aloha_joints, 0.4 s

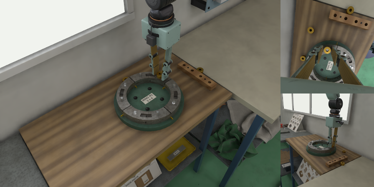R joints 89 43 107 0 30 -94, 39 -747 901, 0 0 -100, -9 100 0, 39. Torso joints 150. Base. Camera 554 -224 1585, -41 -53 -74, -76 65 -5
[1.558, 0.747, 1.873, -0.001, 0.526, -1.645, 0.22, 0.150, 0.000, 0.000, 0.000]

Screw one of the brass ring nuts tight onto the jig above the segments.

[1.558, 0.747, 1.873, -0.001, 0.526, -1.646, 0.13, 0.150, 0.000, 0.000, 0.000]
